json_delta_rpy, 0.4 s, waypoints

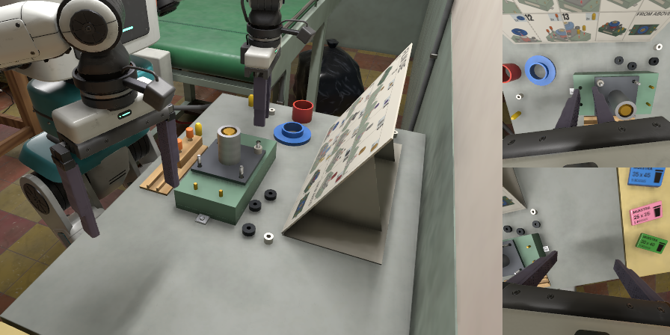R 469 -282 187, 0 0 -100, -15 -99 0, 128. L 449 110 132, 0 0 -100, 31 -95 1, 28. Base. Camera 836 -555 577, -42 68 -61, 84 54 2

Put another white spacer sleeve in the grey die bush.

{"right": {"position": {"x": 0.1, "y": 0.8, "z": 0.4}, "rotation": {"roll": -0.1, "pitch": 0.0, "yaw": 0.0}}, "left": {"position": {"x": -55.6, "y": 132.2, "z": -36.1}, "rotation": {"roll": 0.1, "pitch": 0.3, "yaw": 0.0}}}
